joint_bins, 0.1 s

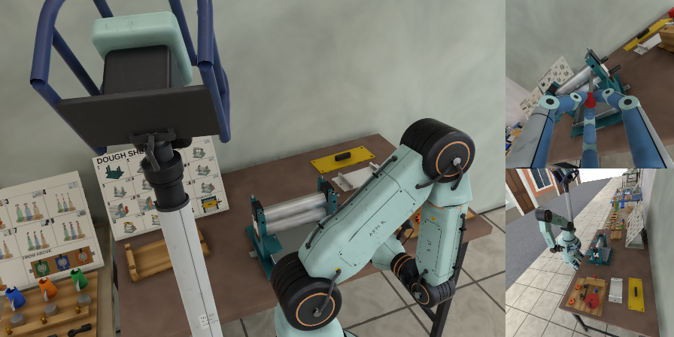R joints 92 44 141 77 93 -25, 188 -250 173, 98 19 -9, -2 -34 -94, 10, tips 0 -12 145, 12 7 146, -11 6 146. Torso joints 251. Base. Camera -534 196 978, 80 -19 -57, -29 -95 -10

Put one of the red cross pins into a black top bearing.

124 129 135 140 130 120 56 128 128 128 128 128 128 128 128 128 128 128 128 128
